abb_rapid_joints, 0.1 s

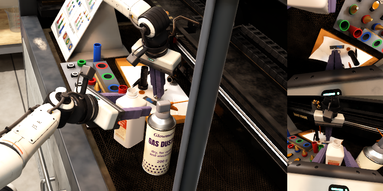R joints 81 33 -99 108 12 -31 -105, 569 63 106, 64 67 -37, 72 -69 0, 60. L joints 102 15 -116 58 -85 80 99, 631 204 56, 15 25 -96, -85 53 1, 2. Torso joints 284. Base. Camera 559 -793 726, 2 82 -57, 100 3 8
T_ROB_R: MoveAbsJ [80.9,32.8,-99.3,108.0,11.8,-31.4,-104.7], vmax, fine, tool0;
T_ROB_R: g_MoveTo 60.1;
T_ROB_L: MoveAbsJ [101.7,15.3,-115.9,58.0,-84.8,80.0,98.9], vmax, fine, tool0;
T_ROB_L: g_MoveTo 1.5;
Set_torso [284.2];
Set_base [0.0,0.0,0.0];

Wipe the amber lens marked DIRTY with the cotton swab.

T_ROB_R: MoveAbsJ [80.8,32.8,-99.2,107.9,11.7,-31.3,-104.6], vmax, fine, tool0;
T_ROB_R: g_MoveTo 48.0;
T_ROB_L: MoveAbsJ [100.5,15.1,-116.3,58.1,-85.7,78.4,99.4], vmax, fine, tool0;
T_ROB_L: g_MoveTo 0.0;
